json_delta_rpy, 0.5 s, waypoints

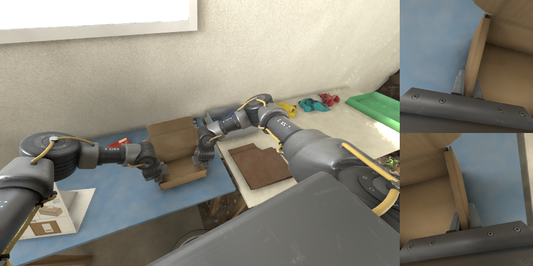R 488 -195 822, 29 -2 -96, -7 -100 0, 13. L 505 43 823, 30 -2 -95, -7 -100 0, 10. Base. Camera 118 -30 1521, 62 -27 -73, -40 -92 0

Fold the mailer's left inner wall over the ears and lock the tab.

{"right": {"position": {"x": 1.2, "y": -2.1, "z": -7.4}, "rotation": {"roll": -0.2, "pitch": -1.4, "yaw": 0.5}}, "left": {"position": {"x": 1.6, "y": -1.1, "z": -11.2}, "rotation": {"roll": -0.2, "pitch": -0.5, "yaw": 0.6}, "grip": 0.22}, "base": {"forward": -0.1, "left": 0.0, "turn_left": 0.0}}
